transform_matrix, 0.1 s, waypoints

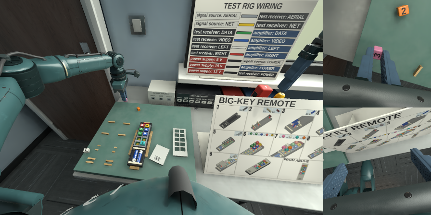R 379 -307 346, 1 1 -100, 0 -100 -1, 110. L 594 271 91, 0 1 -100, -99 -13 0, 14. Base. Camera 112 10 496, 72 9 -68, 12 -99 0
right matrix: 1.000 0.000 0.006 0.379 0.000 -1.000 0.009 -0.307 0.006 -0.009 -1.000 0.346; gripper: 0.110
left matrix: 0.130 -0.991 0.004 0.594 -0.991 -0.130 0.007 0.271 -0.007 -0.005 -1.000 0.091; gripper: 0.014
base: 0.000 0.000 0.000

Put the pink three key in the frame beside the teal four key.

right matrix: 1.000 0.000 0.000 0.379 0.000 -1.000 0.000 -0.307 0.000 0.000 -1.000 0.346
left matrix: 0.141 -0.990 -0.001 0.532 -0.990 -0.141 0.005 0.238 -0.005 0.001 -1.000 0.106; gripper: 0.010
